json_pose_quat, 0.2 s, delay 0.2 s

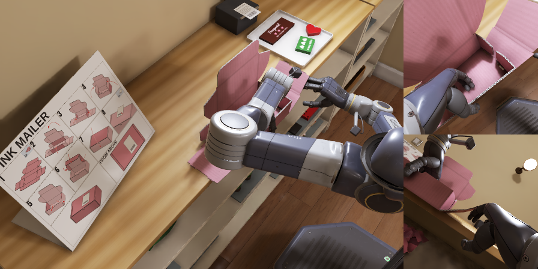R 426 -191 805, 83 18 -53, 52 12 85, 52, tips 15 13 124, 23 80 125, 6 81 126, -10 40 66, -21 39 60. L 439 16 824, -37 -4 -93, -92 15 36, 38, tips 15 -17 124, 23 -70 124, 6 -70 124, -10 -41 64, -21 -39 59. Base. Camera 82 767 1816, 38 -48 -79, -77 -63 1
{"right": {"position": [0.426, -0.191, 0.805], "rotation": [0.303, 0.547, 0.683, 0.378], "gripper": 0.052, "thumb": [0.015, 0.013, 0.124], "index": [0.023, 0.080, 0.125], "middle": [0.006, 0.081, 0.126], "ring": [-0.010, 0.040, 0.066], "little": [-0.021, 0.039, 0.060]}, "left": {"position": [0.439, 0.016, 0.824], "rotation": [0.156, 0.643, -0.742, -0.105], "gripper": 0.038, "thumb": [0.015, -0.017, 0.124], "index": [0.023, -0.070, 0.124], "middle": [0.006, -0.070, 0.124], "ring": [-0.010, -0.041, 0.064], "little": [-0.021, -0.039, 0.059]}, "base": [0.000, 0.000, 0.000]}

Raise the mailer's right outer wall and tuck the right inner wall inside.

{"right": {"position": [0.433, -0.182, 0.831], "rotation": [0.257, 0.485, 0.739, 0.392], "gripper": 0.000, "thumb": [0.018, 0.054, 0.113], "index": [0.022, 0.057, 0.121], "middle": [0.006, 0.058, 0.120], "ring": [-0.010, 0.040, 0.063], "little": [-0.020, 0.039, 0.056]}, "left": {"position": [0.434, 0.019, 0.814], "rotation": [0.161, 0.641, -0.741, -0.117], "gripper": 0.039, "thumb": [0.014, -0.019, 0.124], "index": [0.023, -0.073, 0.125], "middle": [0.006, -0.072, 0.125]}}
